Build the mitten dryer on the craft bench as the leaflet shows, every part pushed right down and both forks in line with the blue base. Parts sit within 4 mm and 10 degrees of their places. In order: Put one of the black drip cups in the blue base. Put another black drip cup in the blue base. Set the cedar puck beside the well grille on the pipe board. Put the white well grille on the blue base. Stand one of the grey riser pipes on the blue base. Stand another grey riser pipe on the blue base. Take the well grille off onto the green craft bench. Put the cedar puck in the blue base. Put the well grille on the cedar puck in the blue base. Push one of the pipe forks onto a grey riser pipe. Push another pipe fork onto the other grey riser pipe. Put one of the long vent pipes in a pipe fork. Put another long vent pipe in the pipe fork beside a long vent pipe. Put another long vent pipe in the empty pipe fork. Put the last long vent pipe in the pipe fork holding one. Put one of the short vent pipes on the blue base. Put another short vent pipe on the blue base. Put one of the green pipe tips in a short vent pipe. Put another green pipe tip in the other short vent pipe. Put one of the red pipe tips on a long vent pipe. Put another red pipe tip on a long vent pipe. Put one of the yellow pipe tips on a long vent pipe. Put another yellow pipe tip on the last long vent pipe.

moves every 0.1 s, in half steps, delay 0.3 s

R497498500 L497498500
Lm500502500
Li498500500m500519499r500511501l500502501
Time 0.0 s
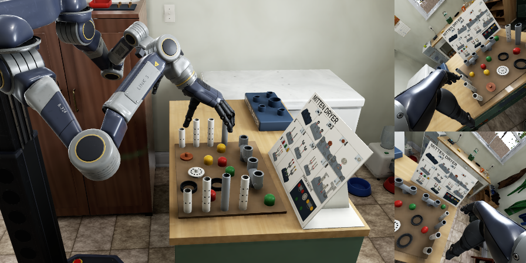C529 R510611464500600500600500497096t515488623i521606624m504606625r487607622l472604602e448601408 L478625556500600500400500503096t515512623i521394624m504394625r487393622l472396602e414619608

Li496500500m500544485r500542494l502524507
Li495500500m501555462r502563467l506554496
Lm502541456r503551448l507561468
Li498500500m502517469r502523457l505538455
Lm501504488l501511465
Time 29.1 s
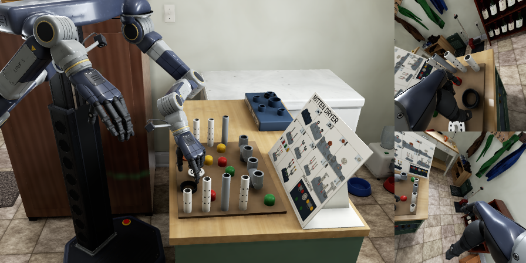C529 R451597433500600500585500448096t515488623i521606624m504606625r487607622l472604602e371597445 L496671490500600500436500577048t515497624i515410625m506456574r490460566l479461559e497629587

L500500506
hold
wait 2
L501516501t500498500i500503500
L501534501t500493500i500508500m500500499r500500499l500500499
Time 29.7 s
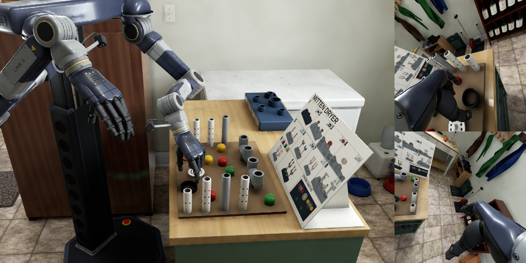C529 R451597433500600500585500448096t515488623i521606624m504606625r487607622l472604602e371597445 L496672490500600500436500577048t515497624i515410625m506456574r490460566l479461559e497630588

L501540501t500498500i500503500m500499500r500499500l501500500e494508503
L501538501i500498500m500500501e496506502
L501530501m500500501r500500501l500500501
L499520501i500498500
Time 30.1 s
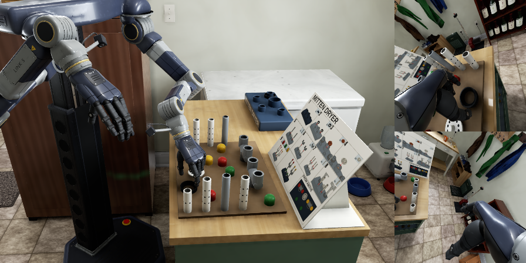C529 R451597433500600500585500448096t515488623i521606624m504606625r487607622l472604602e371597445 L496678490500600500436500577042t515492624i515416625m506456574r490460565l479461559e496631588

L500510503
L497502503
hold
hold
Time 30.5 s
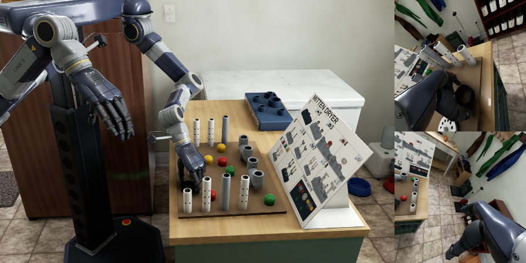C529 R451597433500600500585500448096t515488623i521606624m504606625r487607622l472604602e371597445 L497683490500600500436500577045t515494624i515412625m506456575r490460566l478461560e495632589

L500500503t500496500i500505500
L500502503i500506500
Lt500496500i500506500
Lt500496500i500505500
Lt500496500i500505500
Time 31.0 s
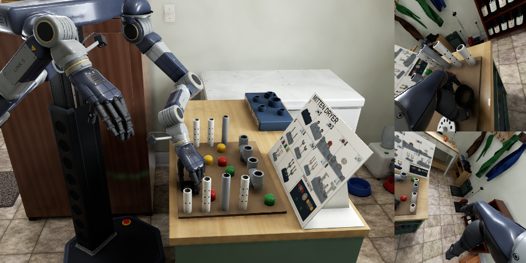C529 R451597433500600500585500448096t515488623i521606624m504606625r487607622l472604602e371597445 L497683490500600500436500577042t515492624i515415625m506456575r490460566l478461560e494633589

Li500505500
Lm500500499r500500499l501500499
Lt500492499i501508499m500500497r500500497l501500497
L499496501t500487499i501512499
L499482501m500500497r500500497l501500497
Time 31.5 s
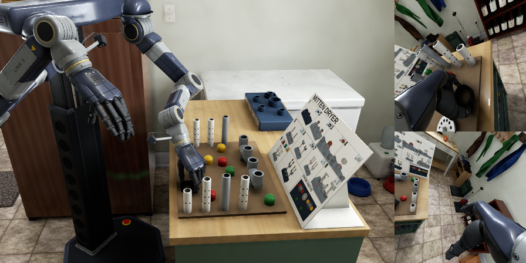C529 R451597433500600500585500448096t515488623i521606624m504606625r487607622l472604602e371597445 L497683490500600500436500577036t515489625i515420625m506456574r490460566l479461560e494633589

L500470503t501486499i501514499m500500497r500500497l501500497
L500478503i501514498m500500497r500500497
Lm500500497r500500497l500500498
Lm500500497r500500497l500500498
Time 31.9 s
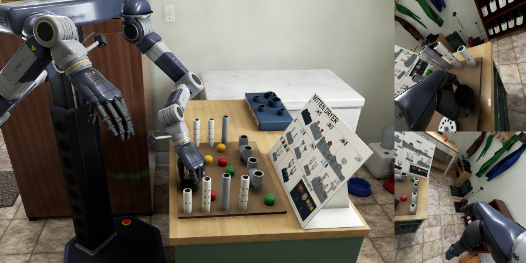C529 R451597433500600500585500448096t515488623i521606624m504606625r487607622l472604602e371597445 L497681490500600500436500577035t515488624i515421625m506456571r490460563l479461556e495632588

hold
Lm500500497r500499498l500499498
hold
L499494504m500500497r499499498
L499474504
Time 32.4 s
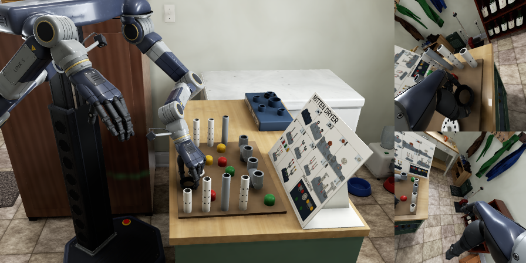C529 R451597433500600500585500448096t515488623i521606624m504606625r487607622l472604602e371597445 L497679490500600500436500577035t515488624i515422625m506456566r491460558l479461553e495632588

L504448507m500499498r500499499l500499499e517482497
L516430524500498500500e524476509
L532422542500496500500
L548436563500494500500r499498499l500499500
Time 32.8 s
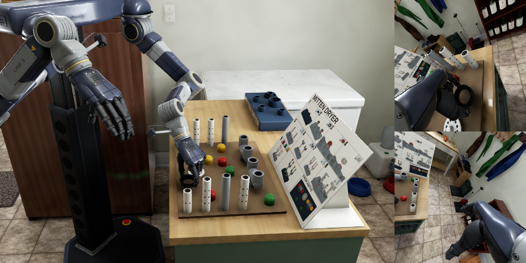C529 R451597433500600500585500448096t515488623i521606624m504606625r487607622l472604602e371597445 L497675490500600500436500577035t515488624i515422625m506456563r490459557l479460552e496631588

L560456577500492500500
L564474583501488501500e507500571
L567486586501486501500e503500572
L568490585500486500500e496504571
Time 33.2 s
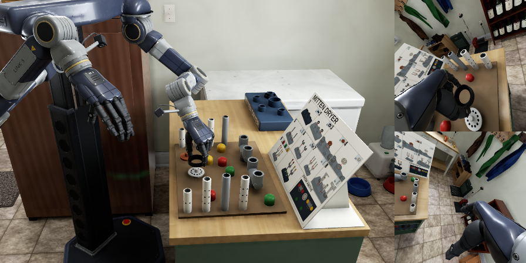C529 R451597433500600500585500448096t515488623i521606624m504606625r487607622l472604602e371597445 L507660502501600499433501574035t515488624i515422625m506455563r490457556l478458551e500628598

L565492585500486500500e489504567
L567492586500484500500e487502563
L567492586501484501500e487500557
L567492586501484501500e486498553
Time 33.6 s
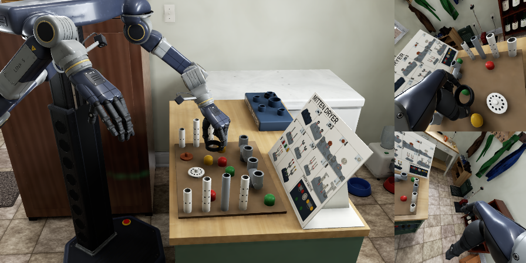C529 R451597433500600500585500448096t515488623i521606624m504606625r487607622l472604602e370597445 L522657520500600499425501566035t515488624i515422625m506455563r490457556l478458551e500629614

L568492585501482499500e484496548
L568492585501480499500e485496544
L567490586500480500500e488494541
L567490586500482500500e489492537
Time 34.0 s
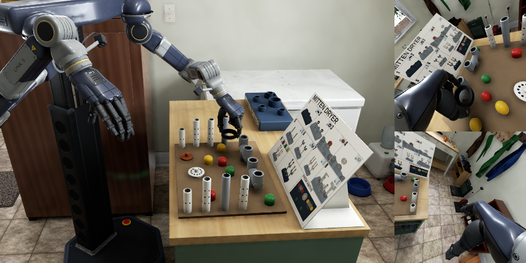C529 R451597433500600500585500448096t515488623i521606624m504606625r487607622l472604602e370597445 L537656539500600500417500556035t515488624i515422625m506455563r490457556l478458551e496629627

L568492585501482499500e492490531
L567492583500482500500e495488528
L567492586500480500500e498486526
L567492586501482499500e499484521
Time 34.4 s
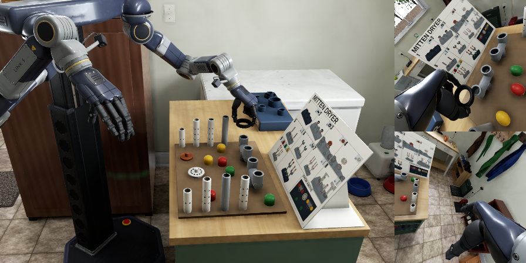C529 R451597433500600500585500448096t515488623i521606624m504606625r487607622l472604602e371597445 L553654557500600500410500544035t515488624i515422625m506455563r490457556l478458551e493627635

L565490585501482499500e502484518
L565490585500482500500e506480517
L568492585500484500500e509478514
L568492585499484499500e512478511
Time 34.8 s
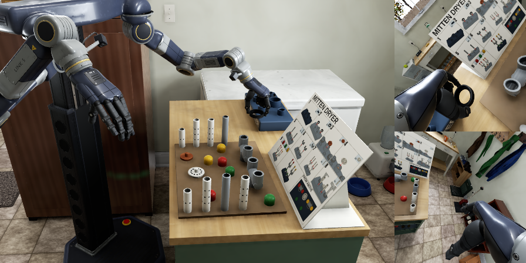C529 R451597433500600500585500448096t515488623i521606624m504606625r487607622l472604602e371597445 L566653573500600500406500533035t515488624i515422625m506455563r490457556l478458551e493625640

L565492585499484499500e513476510
L565494585501486499500
L565500582501488499500
L561516578501490499500
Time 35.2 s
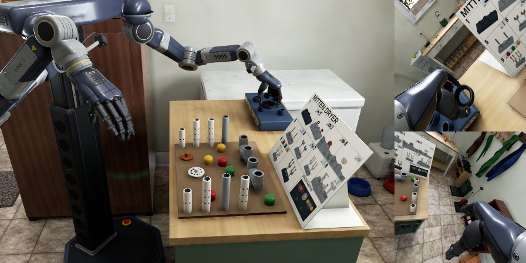C529 R451597433500600500585500448096t515488623i521606624m504606625r487607622l472604602e371597445 L583651594499600499402500519035t515488624i515422625m506455563r490457556l478458551e495619643

L554532571501492499500
L538542550500494497500
L522544529
L507536513e504502493
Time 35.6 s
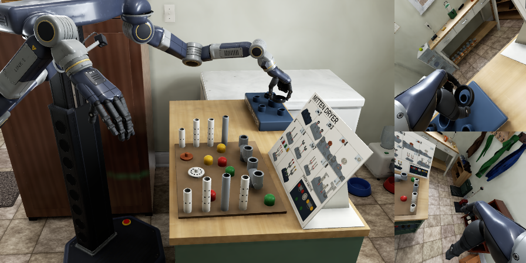C529 R451597433500600500585500448096t515488623i521606624m504606625r487607622l472604602e371597445 L597655611499600500401499511035t515488624i515422625m506455563r490457556l478458551e499615642

L500524503
L499514501
L497510500
hold
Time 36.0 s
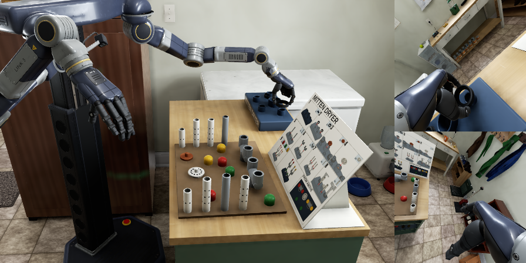C529 R451597433500600500585500448096t515488623i521606624m504606625r487607622l472604602e370597445 L601662615500600500401500510035t515488624i515422625m506455563r490457556l478458551e499615641

hold
hold
hold
hold
L496498499
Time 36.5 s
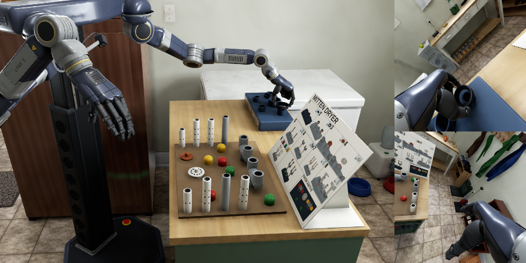C529 R451597433500600500585500448096t515488623i521606624m504606625r487607622l472604602e370597445 L601664615501600500401501510035t515488624i515422625m506455563r490457556l478458551e499616640

hold
hold
L499500501499500501500
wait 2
L499504499
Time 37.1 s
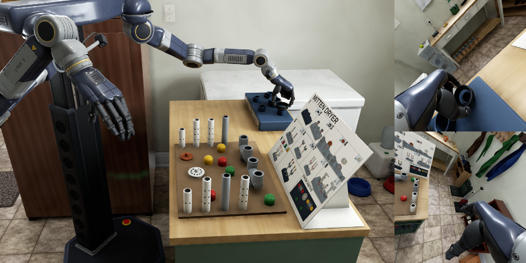C529 R451597433500600500585500448096t515488623i521606624m504606625r487607622l472604602e370597445 L600664615500600500400500510035t515488624i515422625m506455563r490457556l478458551e499616640

L500512500
L499518501
L499520501
L497522500
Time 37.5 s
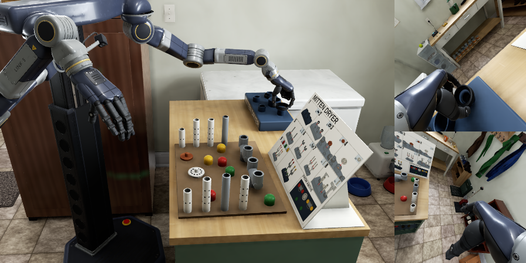C529 R451597433500600500585500448096t515488623i521606624m504606625r487607622l472604602e370597445 L601666615500600500401500510035t515488624i515422625m506455563r490457556l478458551e499617640

L497520500
L499520501
L499518501
L497510500
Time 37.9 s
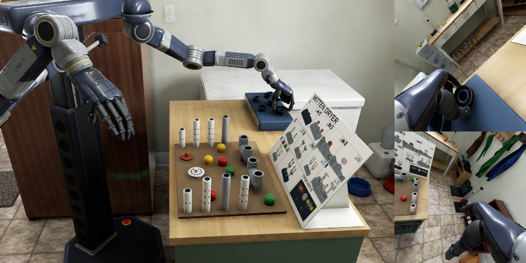C529 R451597433500600500585500448096t515488623i521606624m504606625r487607622l472604602e370597445 L601671615500600500401500510035t515488624i515422625m506455563r490457556l478458551e499618638

L497502500
hold
hold
hold
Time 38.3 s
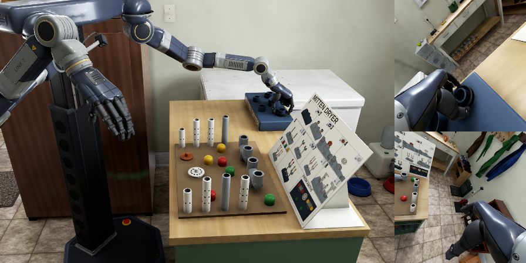C529 R451597433500600500585500448096t515488623i521606624m504606625r487607622l472604602e370597445 L601673615500600500401500510035t515488625i515422625m506455563r490457556l478458551e499619638

hold
hold
L499502501
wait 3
L497500500t500489499i501510499
Lt500496500i500503500
Lt500501500i500499500
Lt500502500i500498500
L499498501t500503500i500496500
Lt500504500i500495500
